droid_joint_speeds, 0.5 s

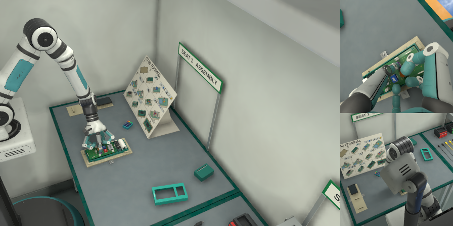R joints -10 35 129 -59 40 -26, 439 -70 45, 0 -56 -83, 0 83 -56, 21, tips 0 -1 147, 26 -9 108, 16 22 108, -16 22 108, -26 -8 108. Torso joints 697. Base. Camera 182 -1125 1182, 40 66 -64, 88 -46 7

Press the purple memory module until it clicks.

[0.00, 0.04, -0.01, -0.03, -0.02, 0.04, 0.86, 0.000, 0.003, -0.001, 0.000, 0.000, 0.000, 0.000, 0.000, 0.000, 0.000, 0.000, 0.000, 0.000, 0.000, 0.000, -0.001, 0.000, 0.000, 0.000]
